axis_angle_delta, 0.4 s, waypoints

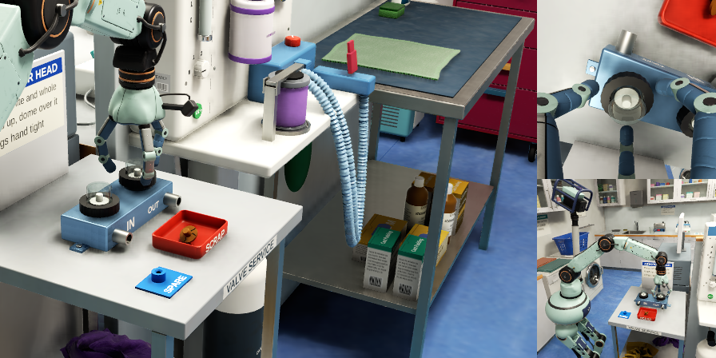R 611 -27 979, 0 0 -100, -94 33 0, 72, tips 0 -43 146, 39 23 146, -38 22 146. Camera -712 -575 1603, 89 21 -41, 26 -97 6

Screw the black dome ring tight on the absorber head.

position: 0.0 0.0 -0.9; gripper: 6.6; thumb: 0.0 0.4 0.0; index: -0.4 -0.2 0.0; middle: 0.3 -0.2 0.0
